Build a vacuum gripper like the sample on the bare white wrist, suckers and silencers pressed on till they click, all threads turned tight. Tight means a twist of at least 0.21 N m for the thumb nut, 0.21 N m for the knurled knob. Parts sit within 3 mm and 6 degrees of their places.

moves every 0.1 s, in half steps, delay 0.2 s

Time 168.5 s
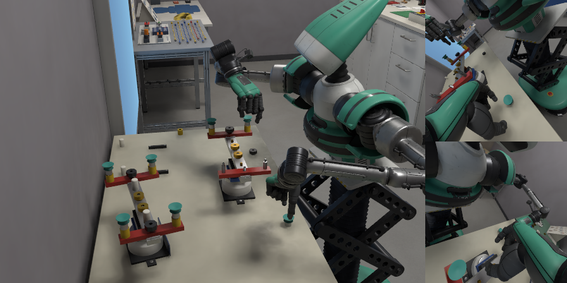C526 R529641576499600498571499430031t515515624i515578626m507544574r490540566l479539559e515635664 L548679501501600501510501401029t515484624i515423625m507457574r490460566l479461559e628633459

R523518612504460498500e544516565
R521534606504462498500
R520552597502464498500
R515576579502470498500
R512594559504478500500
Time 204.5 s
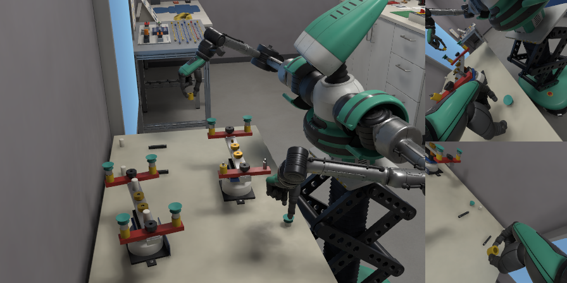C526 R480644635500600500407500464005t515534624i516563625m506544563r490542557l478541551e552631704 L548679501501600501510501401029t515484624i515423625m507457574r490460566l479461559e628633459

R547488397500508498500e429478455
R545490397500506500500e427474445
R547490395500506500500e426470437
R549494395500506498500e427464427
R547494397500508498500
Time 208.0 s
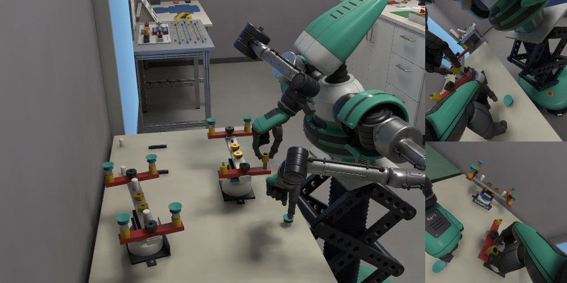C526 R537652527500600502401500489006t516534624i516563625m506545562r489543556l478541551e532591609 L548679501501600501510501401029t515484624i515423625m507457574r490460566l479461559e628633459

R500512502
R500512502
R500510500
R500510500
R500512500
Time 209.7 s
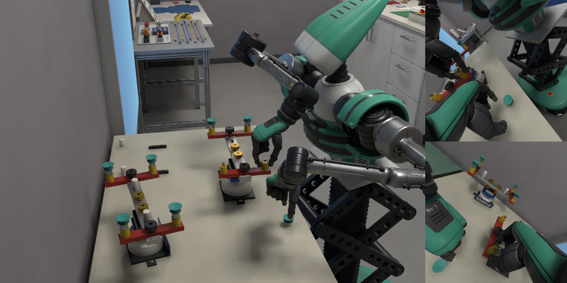C526 R537658527500600502401500489007t516533624i516564626m506545562r489543556l478541551e529596607 L548679501501600501510501401029t515484624i515423625m507457574r490460566l479461559e628633459

Rt500497500i500502500
R500488500t500489500i500509500m500499504r500500503l500499502
R500468502t500485500i500514500m500498507r500499504l501498505
R488454507i499510500m500499508r500498507l500499504
R469454518m500500506
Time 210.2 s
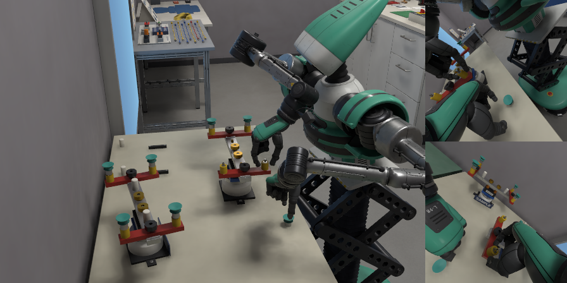C526 R537657527500600502401500489018t516525625i516571626m506544565r490542558l478541552e529596607 L548679501501600501510501401029t515484624i515423625m507457574r490460566l479461559e628633459

R442466530m500500505r500501503l500500502
R419486541r500500502
R405504548r500500502l501500502e474510564
R401516550e476514565
R402522552r500500501l501500502
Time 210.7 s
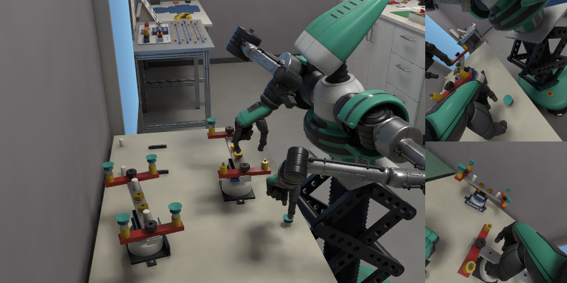C526 R523649533500600502401500489031t516515624i515578625m506543574r490541564l478540557e525595616 L548679501501600501510501401029t515484624i515423625m507457574r490460566l479461559e628633459

R403524550r500499501
R403524550498502502500
R403526550l500499501
R405530550e489522545
R405530550500500500500
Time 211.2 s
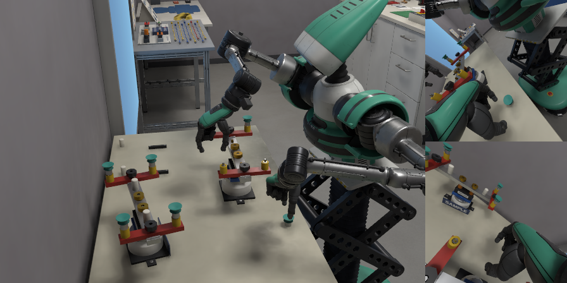C526 R496655545500600501401500490031t516515624i515578625m506543574r490540566l479540559e518601632 L548679501501600501510501401029t515484624i515423625m507457574r490460566l479461559e628633459

R405530548
R405530548
R405532550
R405532550e493528522
R405532548498500502500e493524516
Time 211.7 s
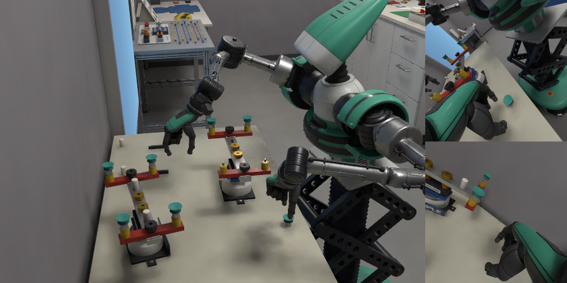C526 R470663556500600501401501490031t516515624i515578625m506543574r490540566l478539560e515608642 L548679501501600501510501401029t515484624i515423625m507457574r490460566l479461559e628633459

R407534548e493526510
R407536548
R407536548
R413538544
R423540537
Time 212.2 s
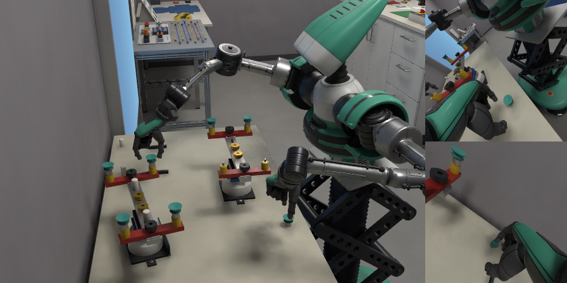C526 R445672568500600501401500489031t516515624i515578625m506543574r490540566l478539560e513616645 L548679501501600501510501401029t515484624i515423625m507457574r490460566l479461559e628633459

R444538526
R469536512
R490526503
R498512500
hold
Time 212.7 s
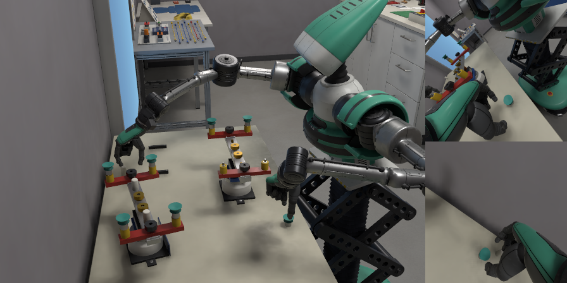C526 R430682574500600500401500490031t516515624i515578625m506543574r490540566l478539560e511625642 L548679501501600501510501401029t515484624i515423625m507457574r490460566l479461559e628633459

hold
hold
R502518498t500505500i500495500e500502498
R502536498498500498500e498510496
R502544498i500495500e496518494
R500540500t500504500i500495500e498520498
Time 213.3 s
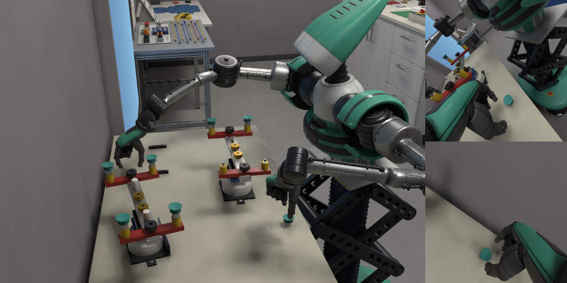C526 R429684574500600500401500490029t516516624i515577625m506543574r490540566l478539560e510626641 L548679501501600501510501401029t515484624i515423625m507457574r490460566l479461559e628633459

R500526500t499504500i499495500e498508496
R500514500t499504500i499495500e500504498
R500502498t500504500i500494500
Rt500504500i500494500
Rt500505500i501494500
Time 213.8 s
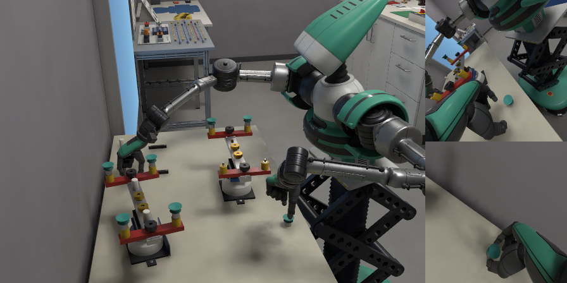C526 R430693574501600499401501490018t515523624i515569626m506543574r490540566l478539560e510629640 L548679501501600501510501401029t515484624i515423625m507457574r490460566l479461559e628633459

Rt500505500i501494500
Rt500506499i501492498
Rt502519494i503480493m500500498r500501498l501501498
Rt503531487i505470485m500500497r500500497
Rt504534485i506468484m500500497l501500497
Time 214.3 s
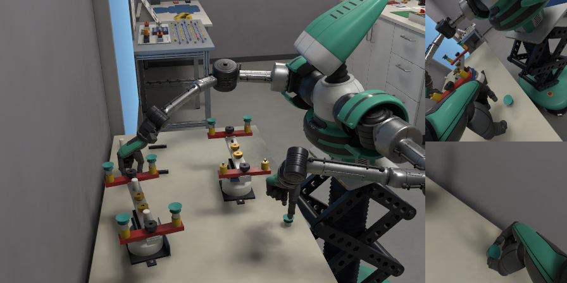C526 R430693574501600499401501490012t515527625i516564626m506543574r490540566l478539560e510629640 L548679501501600501510501401029t515484624i515423625m507457574r490460566l479461559e628633459

R500496500t504534486i506467484m500500497r500500497l501500497
R502478500i505468484m500500497r500500497
R506458496m500500497r500500497l500500498
R527440488m500500497r500500497l500500498
R550434475
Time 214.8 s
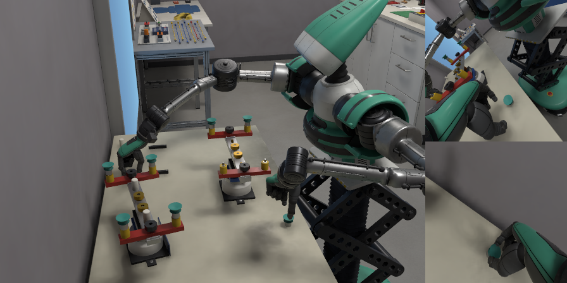C526 R430691574501600499401501490009t515529624i516561625m506544569r490540562l479540556e510629641 L548679501501600501510501401029t515484624i515423625m507457574r490460566l479461559e628633459

R570434464t505534486m500500497r500501497l500501498
R585442457500500500500e509454511
R591450454e511456509
R593454454m500501498r500501499l500501498e510460501
R593458452
